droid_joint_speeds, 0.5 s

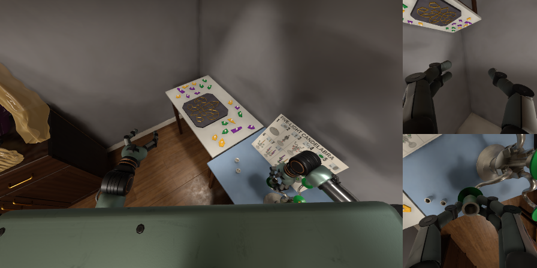R joints -30 49 124 42 -85 -166, 275 -365 997, -2 1 -100, -98 -19 2, 23, tips 0 -21 146, 12 20 147, -12 19 146. L joints -36 12 136 0 -24 -90, 451 243 1176, 96 -8 -25, 13 98 17, 68, tips 0 43 146, 12 -41 147, -12 -42 147. Torso joints 935. Base. Camera 121 -2 1683, 54 -1 -84, -2 -100 0

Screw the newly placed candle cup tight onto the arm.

[-0.01, 0.02, 0.00, 0.00, 0.02, 1.73, 0.95, 0.000, 0.018, -0.007, 0.000, -0.016, -0.006, 0.000, -0.013, -0.005, 0.00, 0.00, 0.00, 0.00, 0.00, 0.00, 0.46, 0.000, 0.000, 0.000, 0.000, 0.000, 0.000, 0.000, 0.000, 0.000, 0.000, 0.000, 0.000, 0.000]
